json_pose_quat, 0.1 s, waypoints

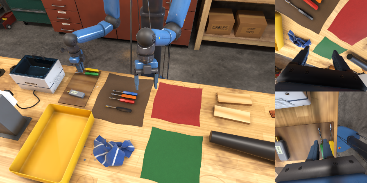R 371 -398 937, 0 0 -100, -100 -2 0, 17. L 605 51 1110, 39 6 -92, -27 96 -6, 76. Camera 1181 131 1799, -61 -13 -78, -16 99 -4
{"right": {"position": [0.371, -0.398, 0.937], "rotation": [0.002, 0.713, -0.701, 0.001], "gripper": 0.017}, "left": {"position": [0.605, 0.051, 1.110], "rotation": [0.203, -0.141, 0.969, 0.000], "gripper": 0.076}}

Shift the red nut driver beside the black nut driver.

{"right": {"position": [0.371, -0.397, 0.938], "rotation": [0.002, 0.709, -0.705, 0.000]}, "left": {"position": [0.597, 0.030, 1.092], "rotation": [0.181, -0.216, 0.960, 0.001], "gripper": 0.064}}
